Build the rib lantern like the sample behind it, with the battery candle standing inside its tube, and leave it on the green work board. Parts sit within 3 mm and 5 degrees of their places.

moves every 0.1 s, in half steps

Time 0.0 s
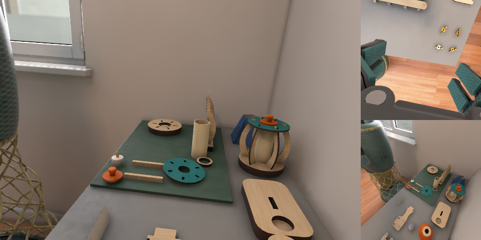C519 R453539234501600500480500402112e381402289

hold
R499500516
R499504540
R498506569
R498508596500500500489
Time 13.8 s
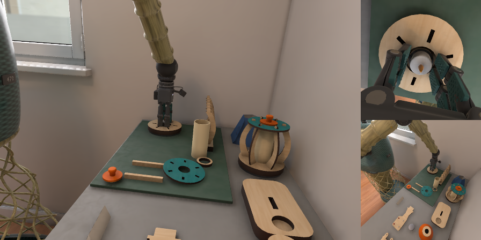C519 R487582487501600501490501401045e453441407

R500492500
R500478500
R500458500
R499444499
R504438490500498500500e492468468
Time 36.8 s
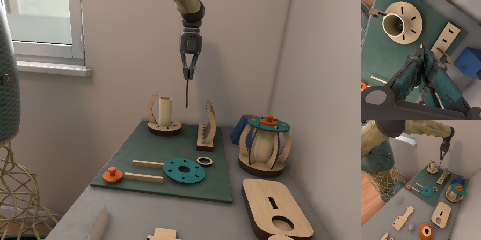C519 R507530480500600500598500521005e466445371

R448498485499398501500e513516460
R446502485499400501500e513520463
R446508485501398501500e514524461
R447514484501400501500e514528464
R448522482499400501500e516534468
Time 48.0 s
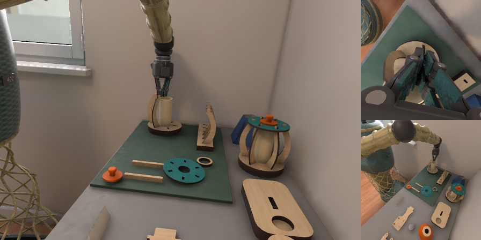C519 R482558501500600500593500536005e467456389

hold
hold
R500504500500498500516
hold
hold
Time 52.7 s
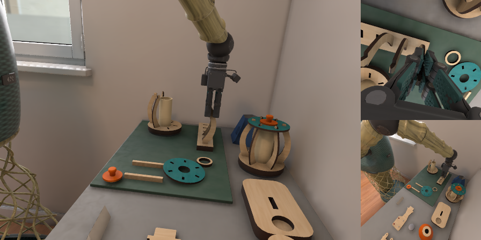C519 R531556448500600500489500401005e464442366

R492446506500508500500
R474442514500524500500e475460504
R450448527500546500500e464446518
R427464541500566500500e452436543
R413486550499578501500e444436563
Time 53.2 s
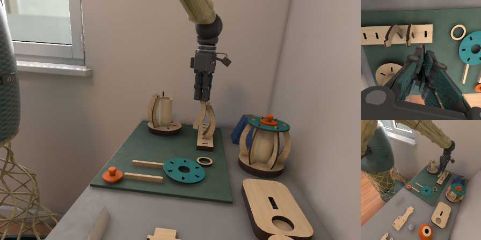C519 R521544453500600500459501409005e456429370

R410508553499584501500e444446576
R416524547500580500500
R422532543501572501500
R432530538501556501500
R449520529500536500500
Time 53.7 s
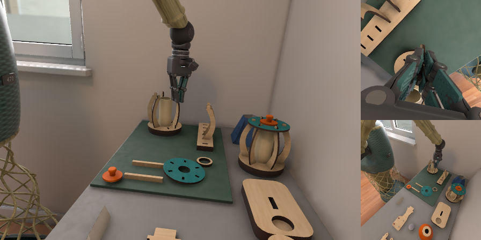C519 R499550465500600500411500455005e442418391

R467510518500520500500e483492525
R486504506
R497502500
R500500500
hold
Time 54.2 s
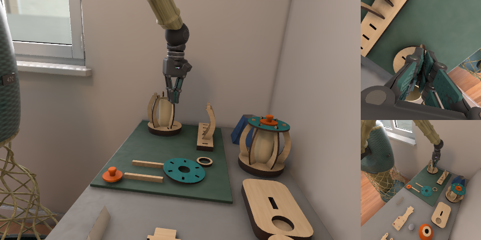C519 R495551468500600500407500463005e439417394

R496498507500500500500
R494500516
R492504523
R491506524
R492508520
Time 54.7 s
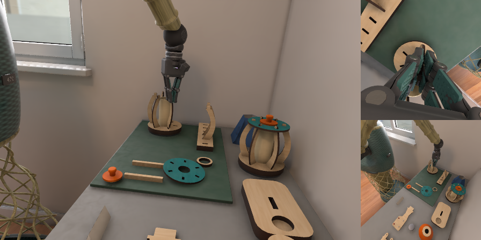C519 R493552472500600500407500463005e439418398

R495508512
R499512504
R499518501
R499522501
R500524500
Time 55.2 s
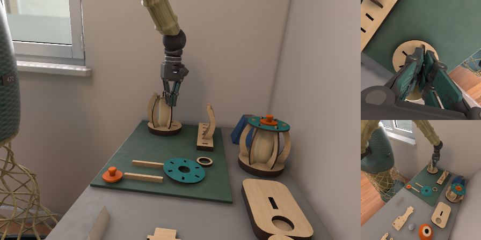C519 R493557474500600500407500463005e439420400

R500518500
hold
R500502500
hold
hold
R500502500500500500516
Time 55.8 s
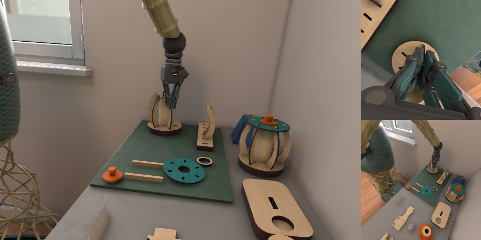C519 R493558474500600501407500463005e440421401

hold
hold
hold
R500490500
R500472500e495488485
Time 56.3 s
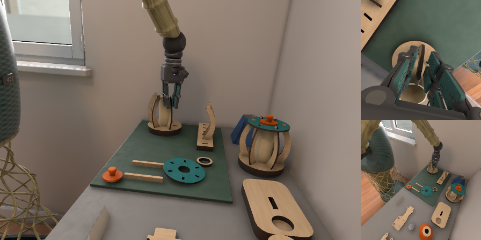C519 R493557474500600501407500463022e440421401

R500454500e491480478
R500440500
R508434500500492500500
R522438496500480500500
R548450492500462500503
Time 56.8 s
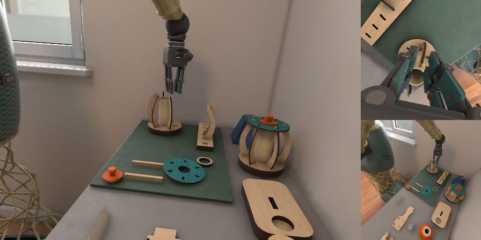C519 R496541473500600501412501453022e437415394

R576464491500444500503e556536448
R594480489499432501500
R600492486500424500500
R599504488500422500500
R597514489500426500500e564582475
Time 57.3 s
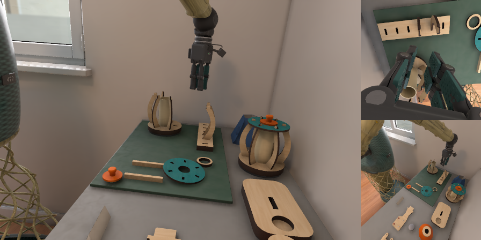C519 R519537470499600500453500412025e454429383

R586530490500436500500e556580484
R563548490500452497500e541566494
R535560497500470497500e530552500
R510568501500486497500
R501568501
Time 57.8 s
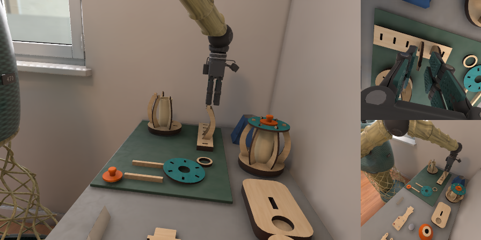C519 R534552468500600500490500400025e465447381

R499556501
R499538501
R497522500
R499510501
hold
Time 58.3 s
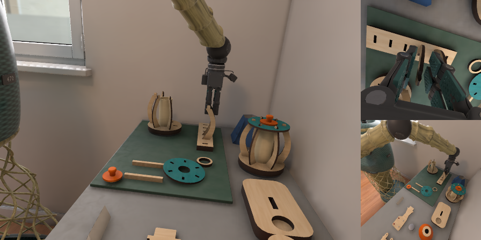C519 R534560468500600500490500401025e466450383

R500500500
hold
hold
R500498500500500500475
hold
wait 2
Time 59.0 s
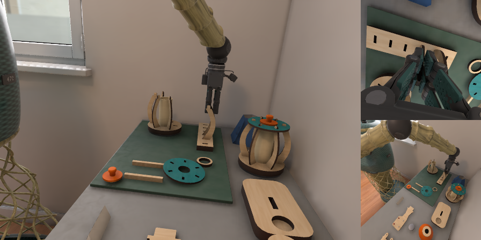C519 R534560468500600500490500401005e466450383

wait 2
R499496501
R499486501
R500470500e497490492
R499454499
R493452505501496501500
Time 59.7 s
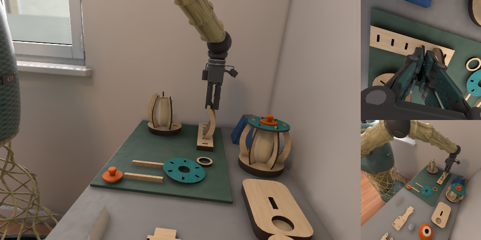C519 R534554468501600500490500401005e465448382

R484458518501488501500
R470470535500476500500
R452480551499462499500
R439488566500448500500e495500523
R432496573500436500500e500510524
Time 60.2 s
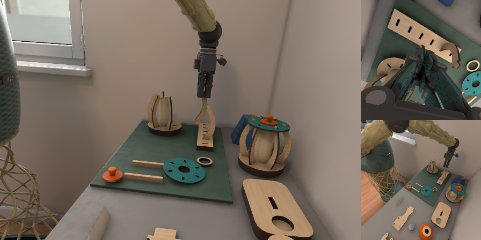C519 R524546479501600500518500402005e463444385

R433502572500432500500e500514527
R432506573500430500500e498516531
R433510572501436501500
R437514565501446501500
R450516552500462500500
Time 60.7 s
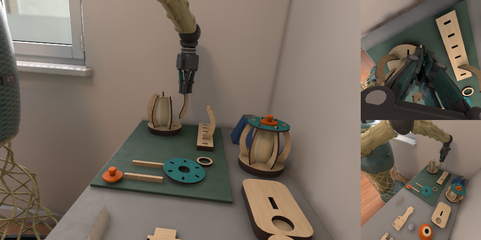C519 R507548496500600500567500426005e462448394

R465516538500476500500
R478512524501486501500
R490506510
hold
R500498500
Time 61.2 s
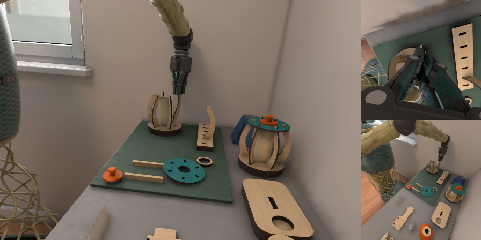C519 R501551504500600501579500438005e462450398

hold
hold
R494500489
R485500481e502490480
R482502478e503490479
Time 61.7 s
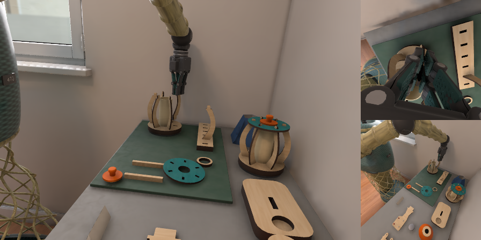C519 R499551502500600501579500438005e462449396

R484506479e502492486
R490510488e501496493
R494512495e503502497
R497514497e503506503
R499520499e504510504
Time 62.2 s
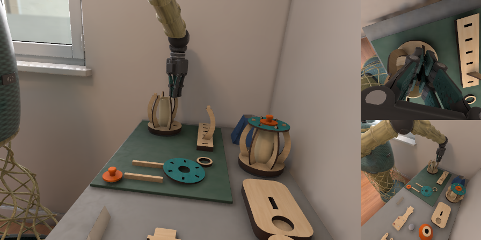C519 R497554499500600500579500438005e462448394

R500524500e504512504
R500524500e504512504
R500514500e503508503
R500504500499500499500e501504501
Re500502503
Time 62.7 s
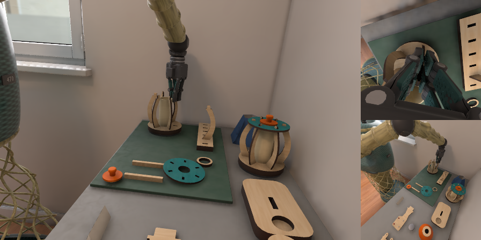C519 R497558499500600501579500438005e463450395

hold
R500504500500500500516
hold
hold
R500498500
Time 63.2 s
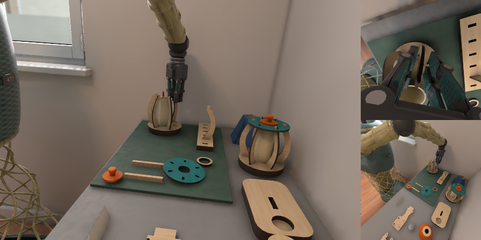C519 R497559499500600500579500438022e463450395

R500494500
R500482500
R500464500
R500446500
R501438499500502500500e491474486
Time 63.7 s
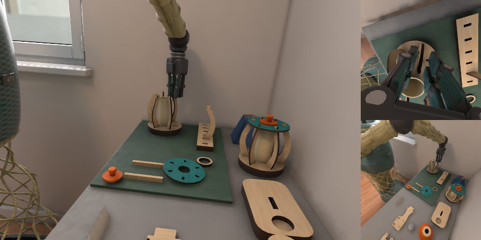C519 R497552499500600500579500438022e461447394

R511448488500508500500
R524462471500516500500
R542474452500530500500
R557482433499542501500e503484459
R565488424499554501500e504488455
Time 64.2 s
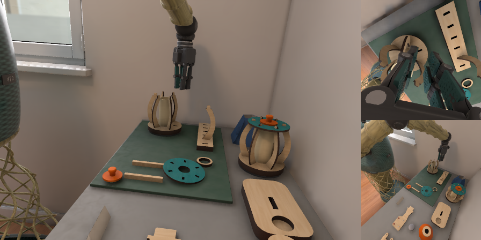C519 R505542489500600500564500423022e461441386

R569496419500562500500e503488456
R569498419500566500500e500488462
R569500419500564500500e501490466
R569506422499558499500e503496470
R565512427499552499500e506502473
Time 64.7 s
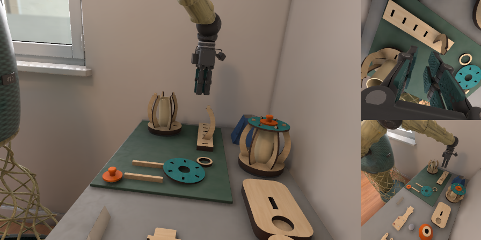C519 R522541469500600501515501401022e461438375

R549522441500538500500
R534530460500524500500
R515548481
R504564496499504499500
R500562500e513528509
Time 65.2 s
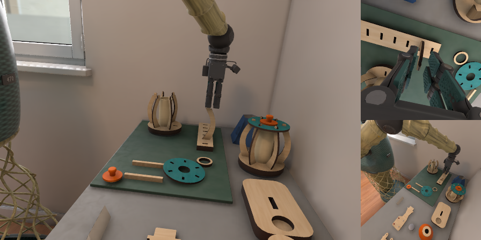C519 R532550458500600500490500401022e464443373

R500546500
R497528500
R499514501
R500506503
hold
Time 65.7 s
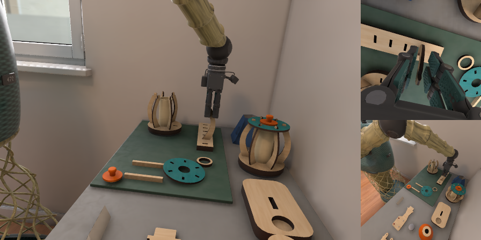C519 R532560458500600500489500401022e466447375

hold
R499498499
R499498499500500500478
hold
hold
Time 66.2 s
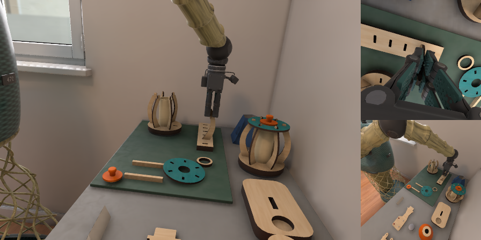C519 R532560458500600500489500401005e466447374

hold
R499498501
R499490501
R499478501
R500462500
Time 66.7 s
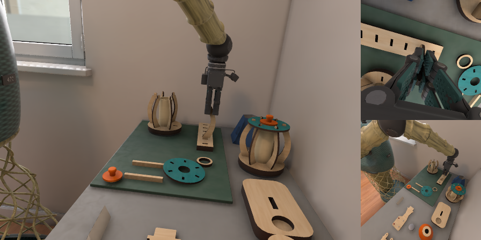C519 R532557458500600500489500401005e465445374

R497452503
R486454515e490480499
R471466531
R450486554500502500500
R429502576500504500500
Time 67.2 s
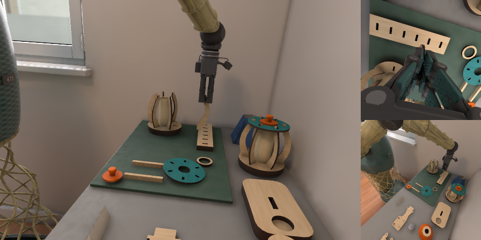C519 R524549467500600500488500401005e462439377

R421510585500506500500e481490559
R427512582
R442512563501502501500
R461506543501502501500
R480500522
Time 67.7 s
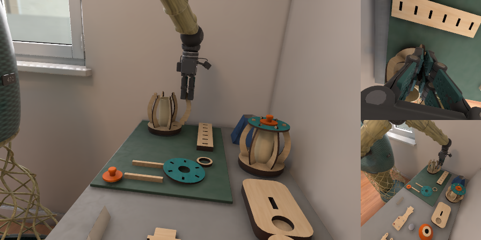C519 R509551484500600500485500401005e457437391

hold
R499500501
hold
R496500502
R487500502
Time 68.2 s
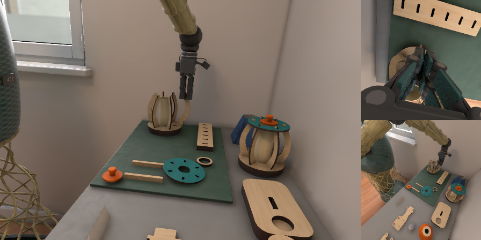C519 R508551484500600500485500401005e456437391

R479502502499500501500
R476504502
R478506504e497496503
R483508503e500500503
R490510502e502504504
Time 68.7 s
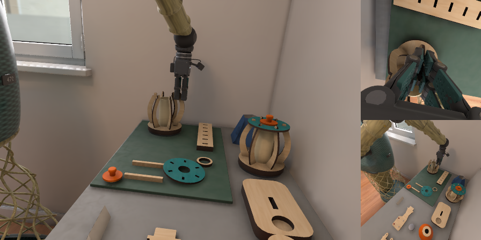C519 R502553485499600500485500401005e455435392

R497514500e504506504
R500520500e506510505
R500524500e505512507
R500524500e505512507
R500514500499500499500e504508504
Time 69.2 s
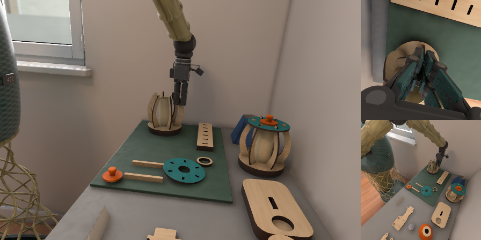C519 R502558485499600500485500401005e456438394

Re501502501
hold
hold
hold
R499504499500500500516
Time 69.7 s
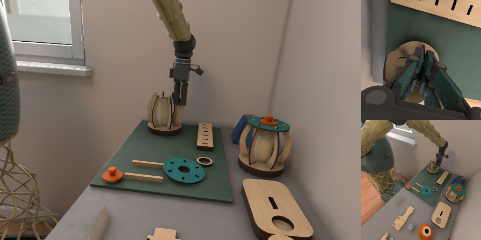C519 R502558485499600500485500401005e457438394

hold
hold
hold
R500496500
R500484500
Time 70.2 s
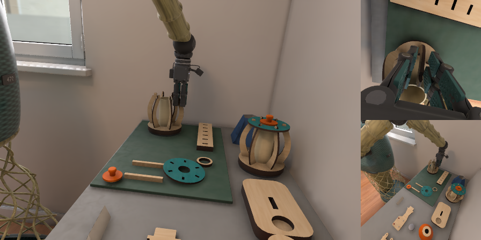C519 R502559485499600500485500401022e457438394

R500466500
R499448501
R500438500
R505448483500502503500e495480473
R510468463500504506503e507492457
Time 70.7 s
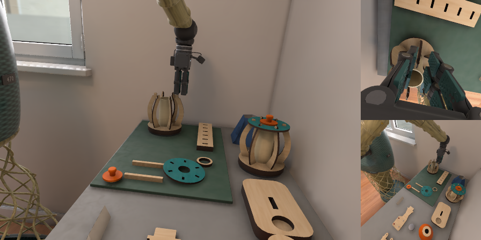C519 R503545483498600500484499401022e454432390

R516488433500506511500e517500437
R519500406502510515512e525506417
R517512390504512520500e530514400
R514520385504514525510e531524393
R508528385507514528500e531534393
